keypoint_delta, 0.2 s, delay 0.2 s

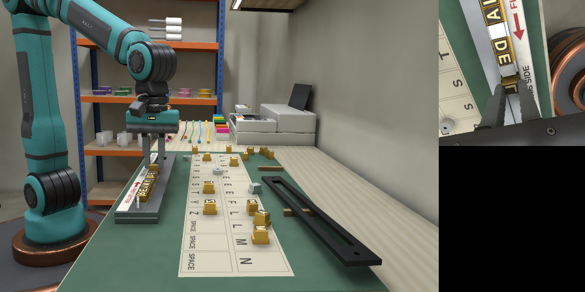R -144 205 710, 0 100 0, -100 0 -5, 19. Camera 263, 1 22 98, 100 -3 0

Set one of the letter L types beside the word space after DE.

R500511495481500500519500502
